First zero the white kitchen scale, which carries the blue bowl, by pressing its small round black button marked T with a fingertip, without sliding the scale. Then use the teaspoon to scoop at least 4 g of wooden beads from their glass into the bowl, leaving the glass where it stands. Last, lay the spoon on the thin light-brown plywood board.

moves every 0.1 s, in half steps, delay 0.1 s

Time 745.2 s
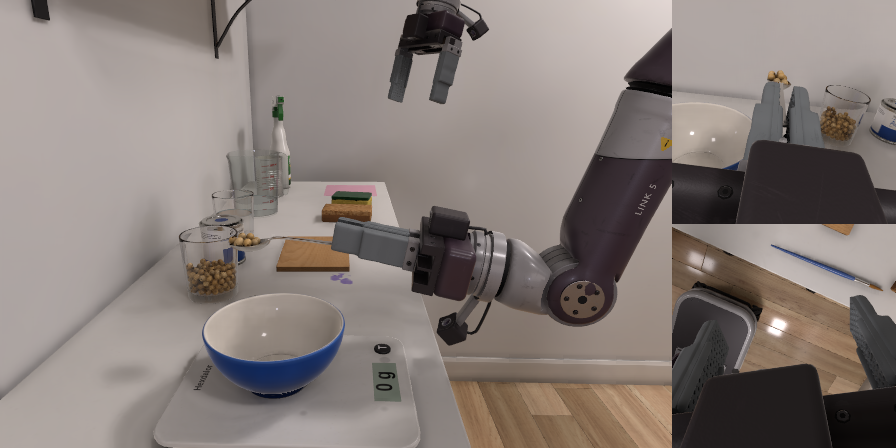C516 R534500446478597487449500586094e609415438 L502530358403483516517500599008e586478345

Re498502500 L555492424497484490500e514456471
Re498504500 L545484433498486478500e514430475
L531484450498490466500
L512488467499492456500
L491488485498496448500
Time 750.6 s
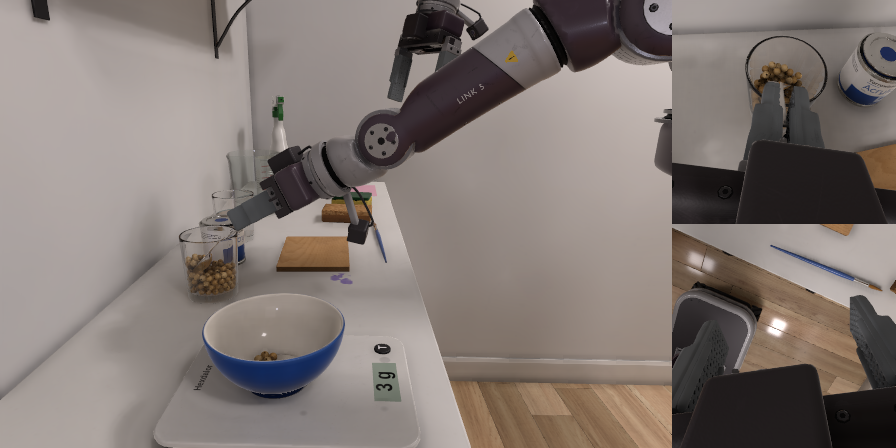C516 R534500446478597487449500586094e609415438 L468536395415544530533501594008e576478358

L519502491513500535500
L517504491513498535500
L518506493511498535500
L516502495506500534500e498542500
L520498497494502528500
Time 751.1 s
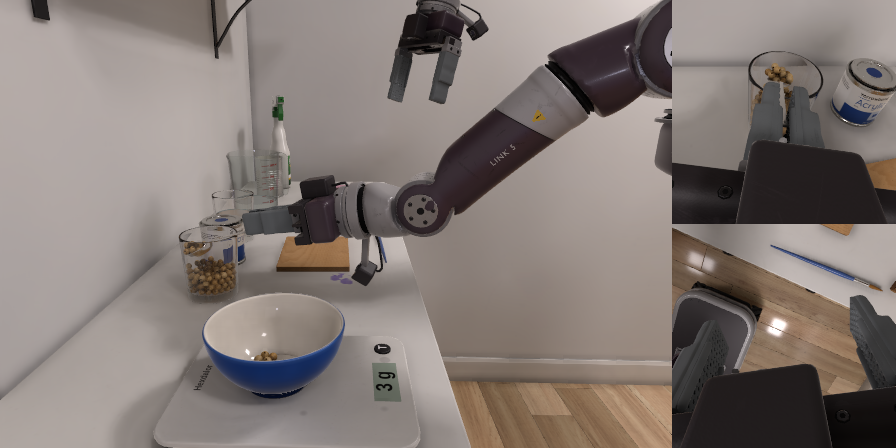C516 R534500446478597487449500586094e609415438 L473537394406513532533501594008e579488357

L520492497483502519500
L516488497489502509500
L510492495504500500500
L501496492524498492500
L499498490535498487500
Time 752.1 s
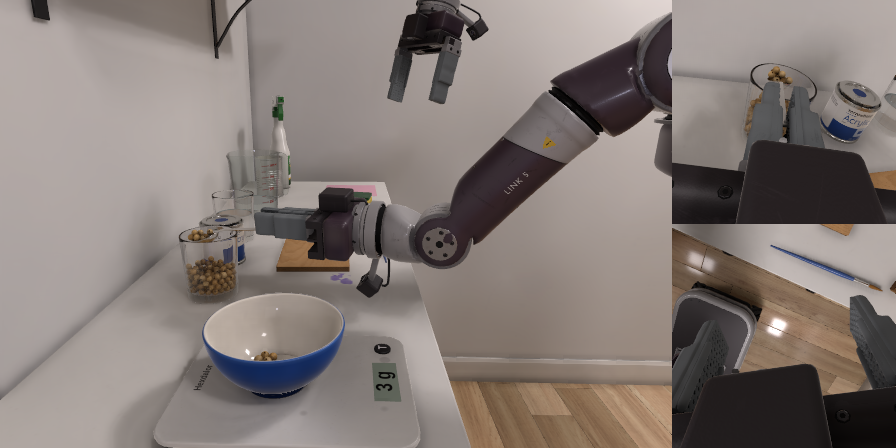C516 R534500446478597487449500586094e609415438 L476535392406498533533494594008e580490357

L510472495502500522500
L513472487505498518500
L518480477505498512500
L528488464504496506500
L535494451502494504500
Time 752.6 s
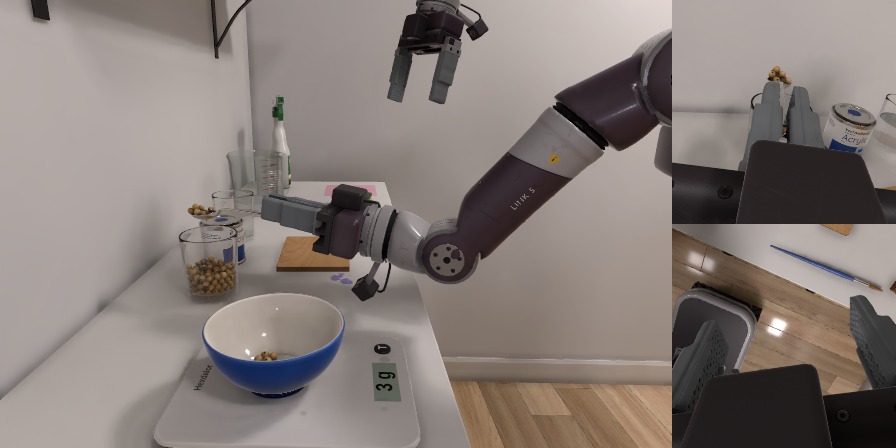C516 R534500446478597487449500586094e609415438 L480530389406484532532498595008e582490355

L546498437500490502500
L555502424498488502500
L560502416498488502500
L560502414498488502500
Re498502502 L560504414498486500500e516472471
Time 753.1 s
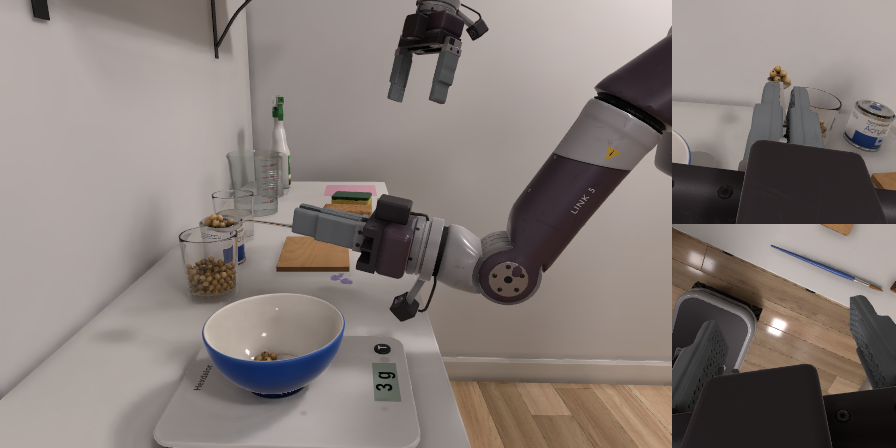C516 R534500446478597487449500586094e609415438 L493530371404484524524499597008e588483348

Re498504500 L562504413498484502500e504470474
Re498504500 L562502415498484502500e498472474
Re500504500 L560500418498484498500e492468472
L555492422497484490500
L547484433498486478500
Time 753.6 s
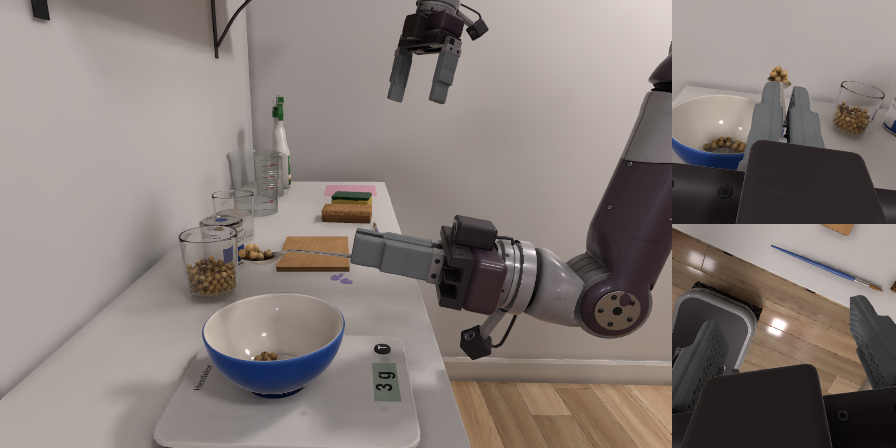C516 R534500446478597487449500586094e609416438 L507531352402485513513500599008e588476342

L531482450498488466500
L514482467497492458500
L491484485498496448500
L476486496500498440500
L464484503499500436500
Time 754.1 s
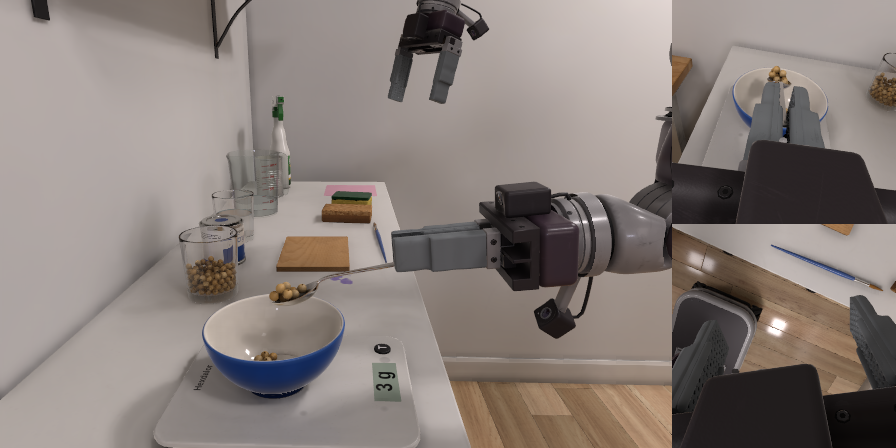C516 R534500446478597487449500586094e609416438 L512527340402521504505500600008e595449337

L460478505497500434500
L456478503497502434500
L456484505500502440500
L464492503499500452500
L472494498498498466500
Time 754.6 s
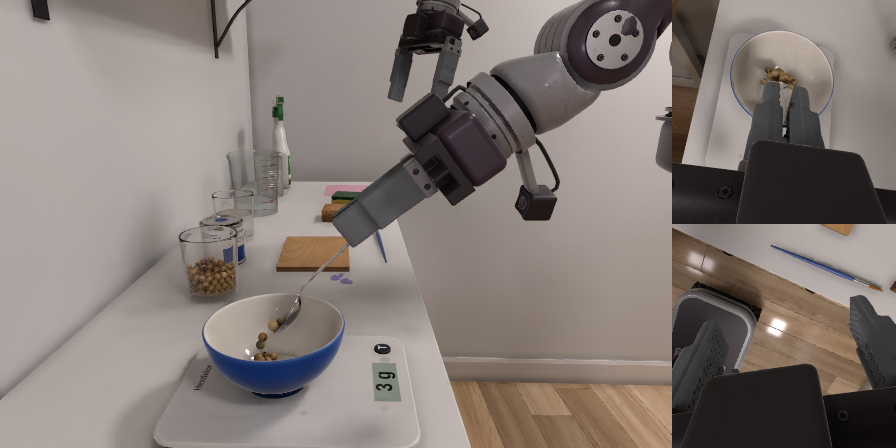C516 R534500446478597487449500586094e609416438 L501523341425566504505500600008e593436337

L482498499498500476500
hold
L502488502
L508456501500500504500
L507430512500504506500
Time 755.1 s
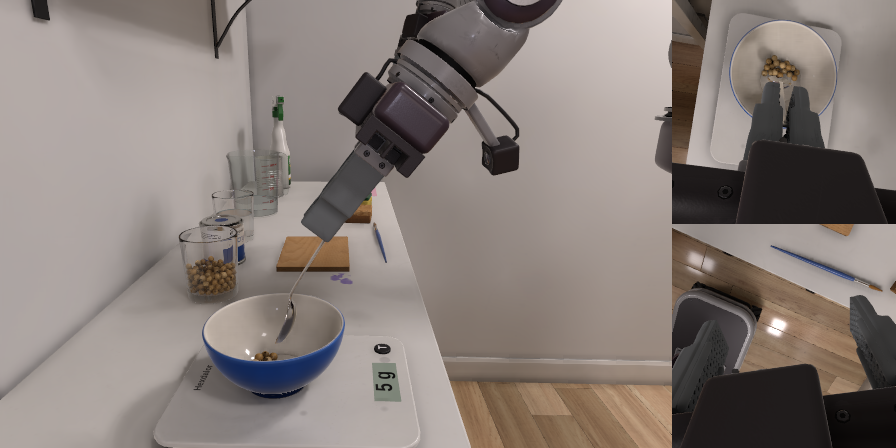C516 R534500446478597487449500586094e609416438 L497523341439579502504500600008e588435338

L495436546501510508500
L478458584501516508500
L464484609501520508500
L460498617502520506500
L460504619502520506500
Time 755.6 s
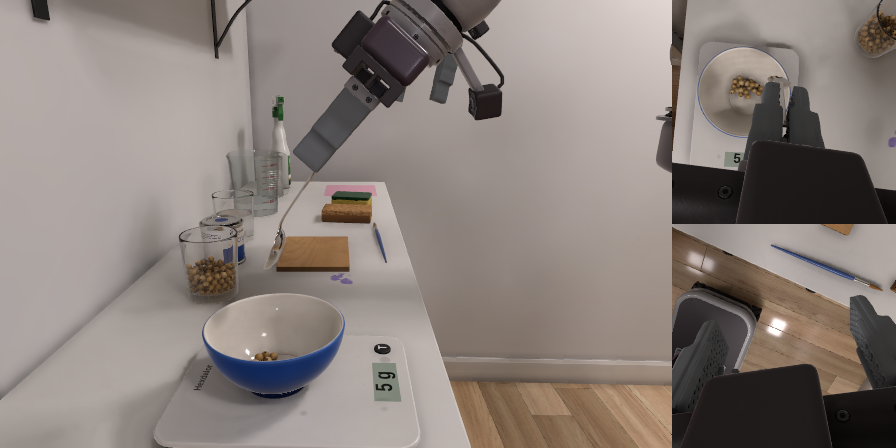C516 R534500446478597487449500586094e609416438 L492511358435575510516501599008e588433345

L460500617503520508500
L462500615503520508500
L465502605503516508500
L473502578502512506500
L485500549502508504500
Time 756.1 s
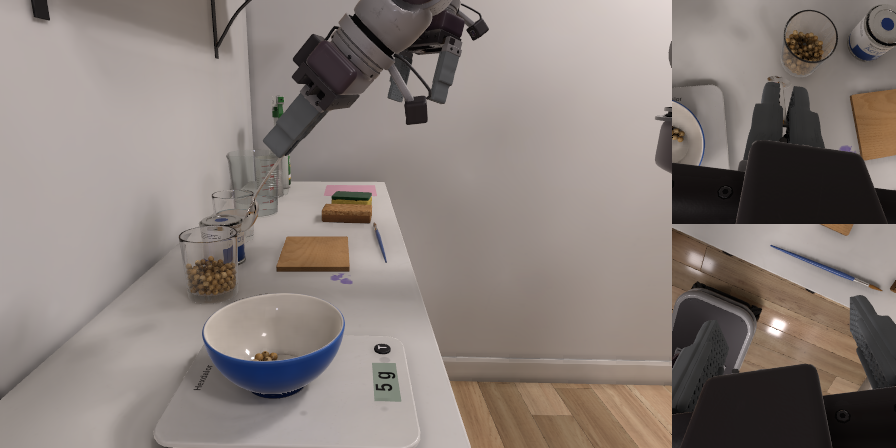C516 R534500446478597487449500586094e609416438 L482511384434572520530501595008e581441354

L494498523
hold
hold
hold
Re500512500 L512496529500506500500
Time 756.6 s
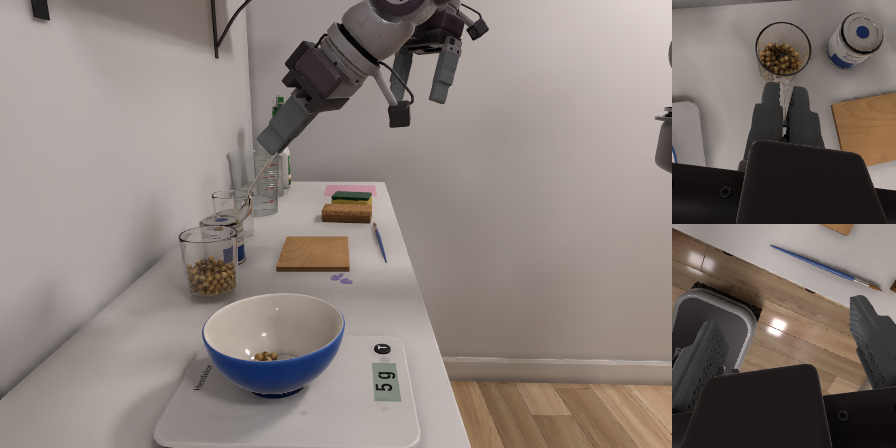C516 R534500446478597487449500586094e609416438 L480512391433571523533500594008e580444357

L522494563500512500500
L530496590500516502500
L533502600500520502500
L531524596500528500500
L524538589502536500500
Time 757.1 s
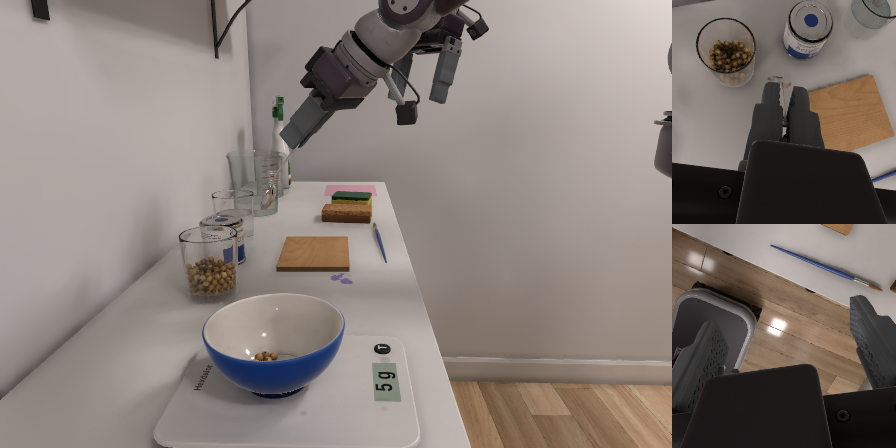C516 R534500446478597487449500586094e610417438 L486513413437571533548501588008e581448365

L520548583502538500500
L520550583502538500500
L518550583502536500500
L518548581502536502500
L515540567502530502500
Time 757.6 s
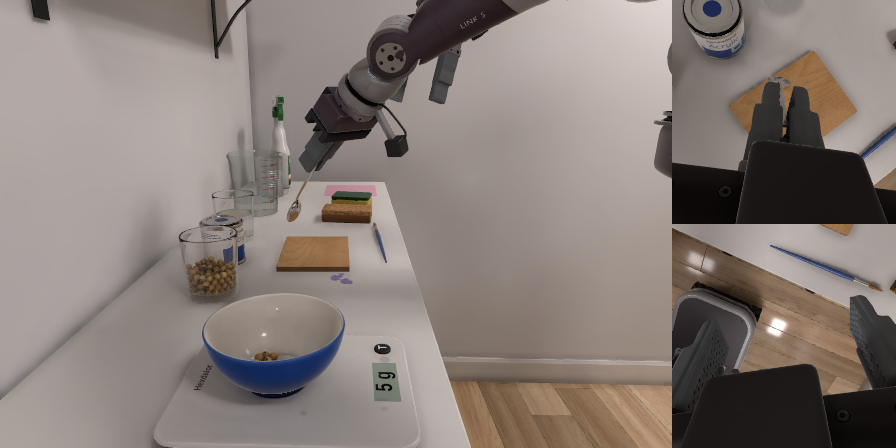C516 R534500446478597487449500586094e610417438 L491527434452571551573500568008e577466372

L509530547502522502500
L506514524502512500500
L504504506
hold
hold
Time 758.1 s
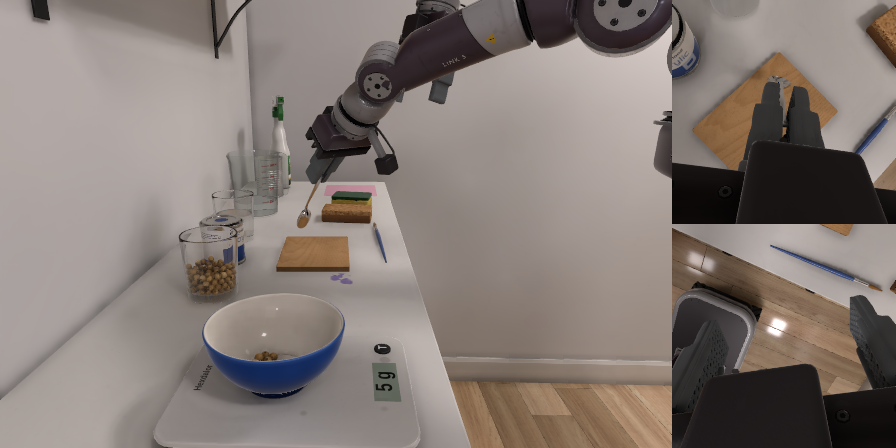C516 R534500446478597487449500586094e610417438 L492531441457571556580500560008e575475375

hold
L502498498
L504510498
L504532496
L509548489
L516548477
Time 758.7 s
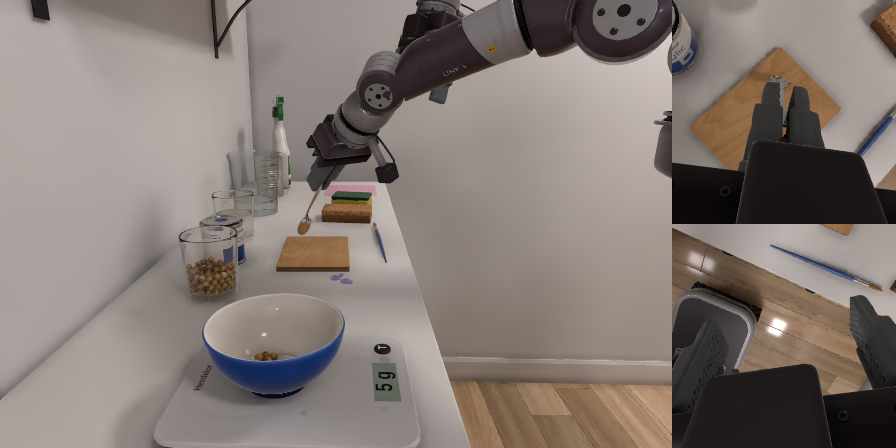C516 R534500446478597487449500586094e610417438 L492537441458571556580500560008e575478374

L524544468
L526548466
L522550472
L516552477
L515554481e504526494
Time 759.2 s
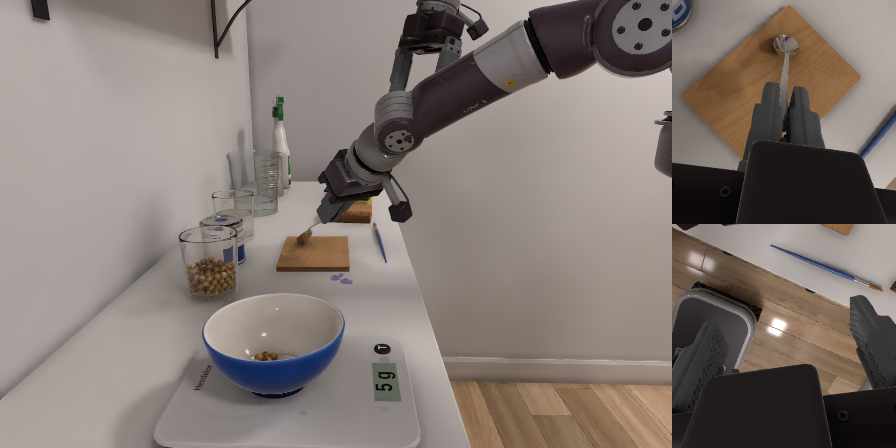C516 R534500446478597487449500586094e609417438 L497550434457571557580500560009e578482370

L511548485e498522496
L509542489e494518500
L507538491
L504526496
hold
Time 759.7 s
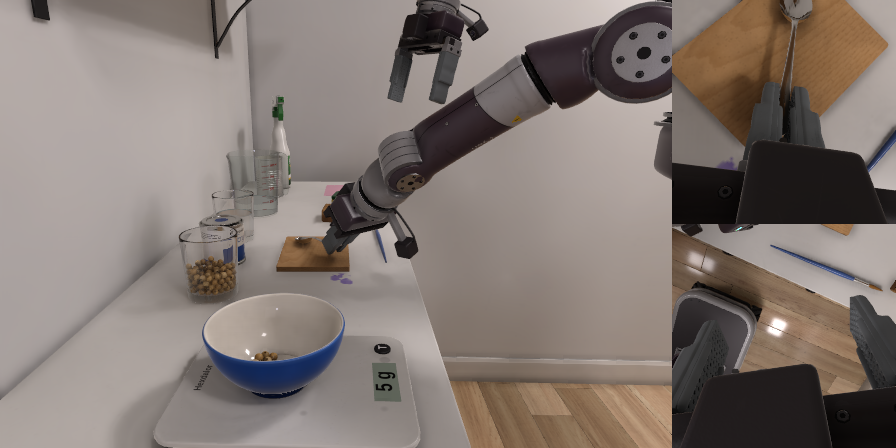C516 R534500446478597487449500586094e610418438 L499561432458571557580500560009e578488370

hold
hold
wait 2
L504496498
hold
hold
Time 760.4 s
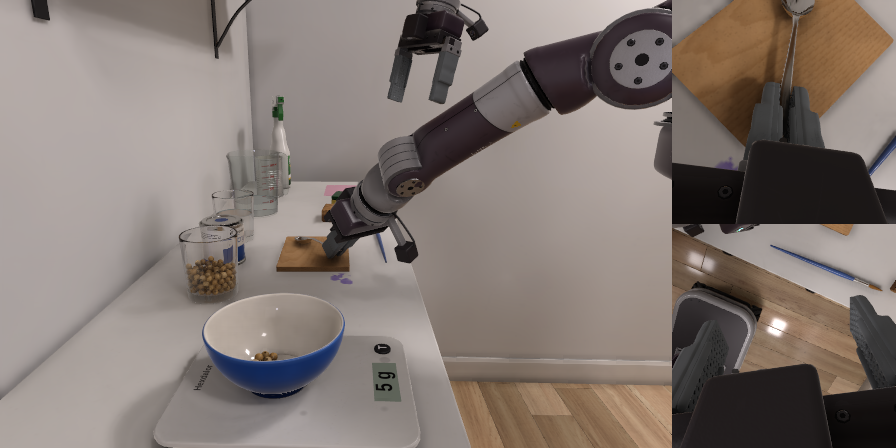C516 R534500446478597487449500586094e610418438 L499561432458571557580500560008e578488370

hold
L502498498500500502522
hold
hold
hold
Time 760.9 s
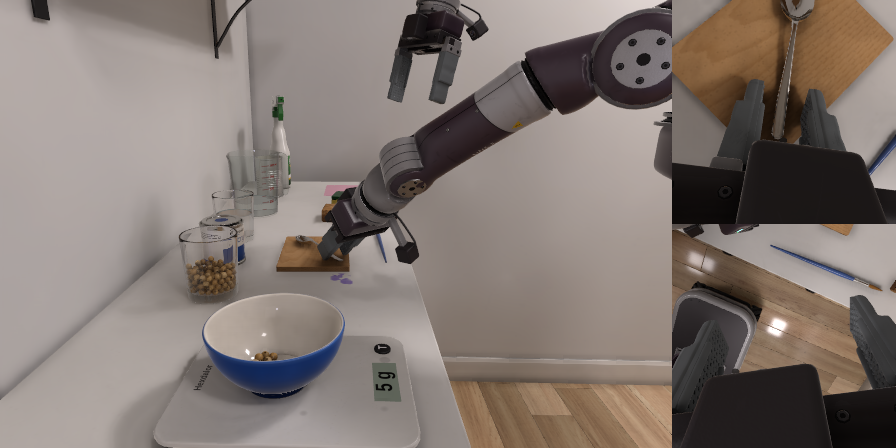C516 R534500446478597487449500586094e610418438 L499561432457571557580500560030e578488370

L502494498
L506474494
L509452489
L513436485
L515432481
L520420475
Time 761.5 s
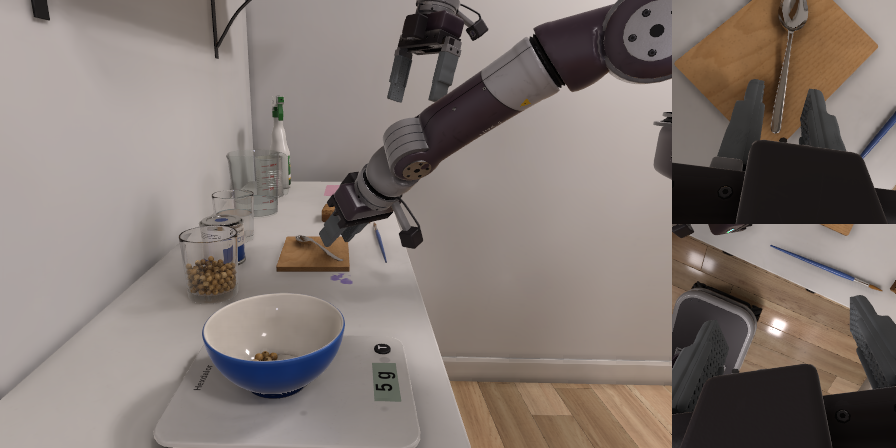C516 R534500446478597487449500586094e610418438 L501551430457570557580500560030e581477368

L524412468
R502498498500500500500 L524420468
L518440475500500498500
L511466485
hold
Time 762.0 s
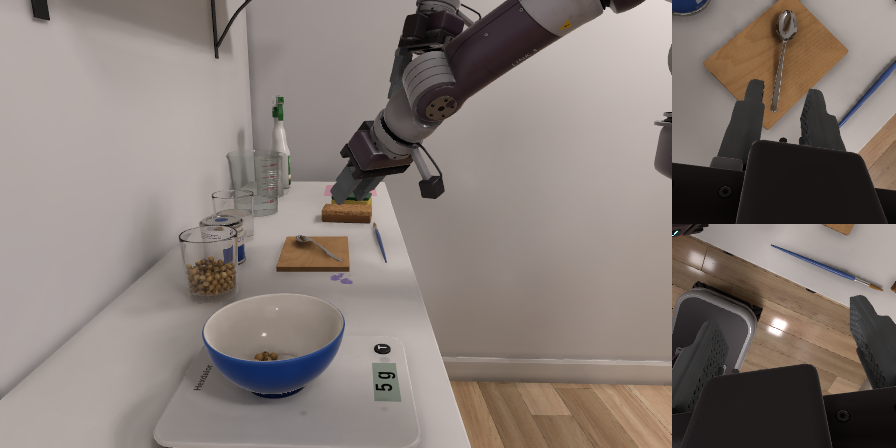C516 R534500446478597487449500586094e609418438 L505533423457570557580500560030e586461363

hold
hold
hold
hold
hold
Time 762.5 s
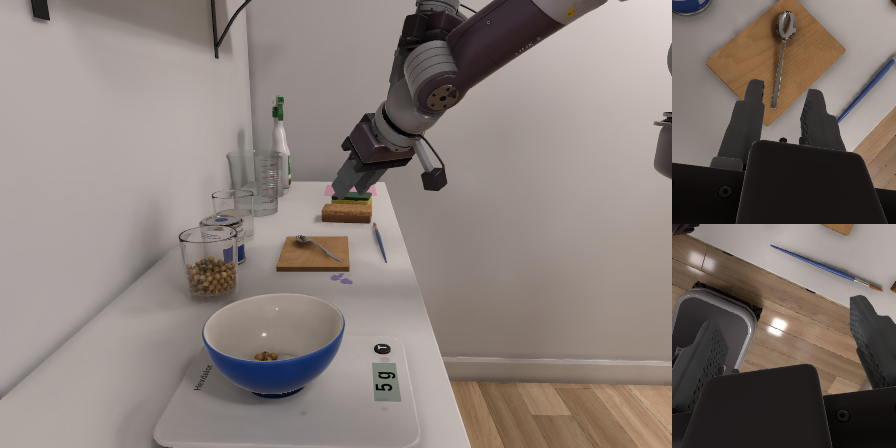C516 R534500446478597487449500586094e609418438 L505533423457571557580500560030e586461363

hold
hold
hold
hold
hold
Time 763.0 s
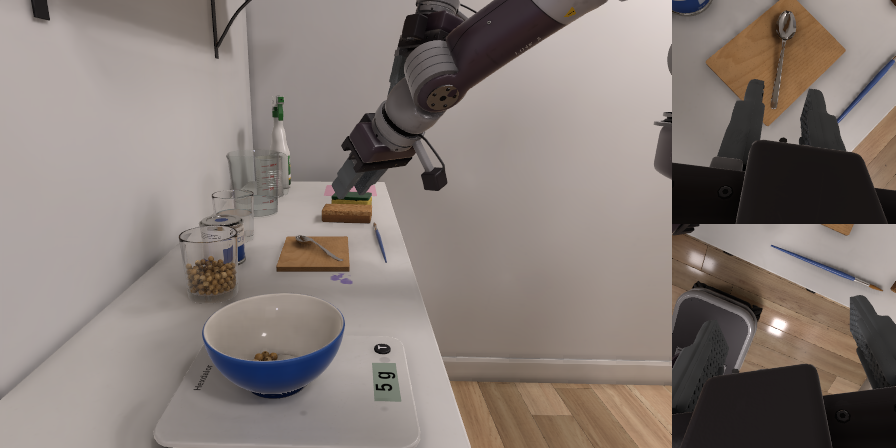C516 R534500446478597487449500586094e609418438 L505533423457571557580500560030e586461363

done
